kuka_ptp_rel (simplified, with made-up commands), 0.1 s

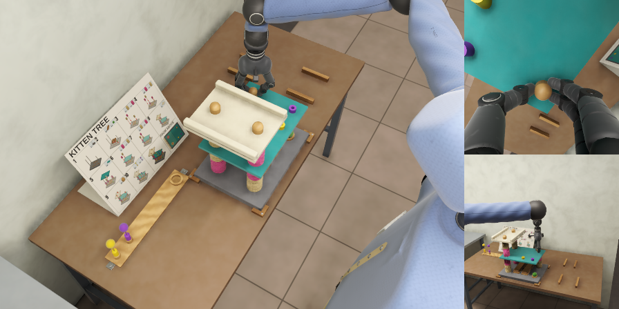R joints 90 51 -105 87 -75 0 89, 814 -440 211, 0 0 -100, 79 61 0, 21, tips 0 -22 176, 15 20 177, -15 23 178. Torso joints 793. Base. Camera 112 474 1501, 37 -42 -83, -76 -65 -1

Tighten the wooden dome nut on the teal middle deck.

PTP_REL {A1 3.41, A2 -0.44, A3 -5.39, A4 0.66, A5 2.85, A6 2.26, A7 8.63}
GRIP(6.1)
SET_torso({t1 -3.2})
